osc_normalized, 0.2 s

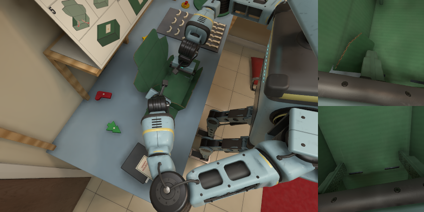R 419 -86 15, 0 0 -100, 100 -1 0, 108. L 485 72 29, 20 -66 -73, -95 6 -32, 0. Base. Camera 369 444 726, 12 -40 -91, -93 -38 5

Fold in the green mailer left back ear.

[0.000, 0.000, 0.000, 0.000, 0.000, 0.000, -0.97, 0.022, -0.020, -0.016, -0.017, 0.001, -0.006, 1.00, 0.000, 0.000, 0.000]
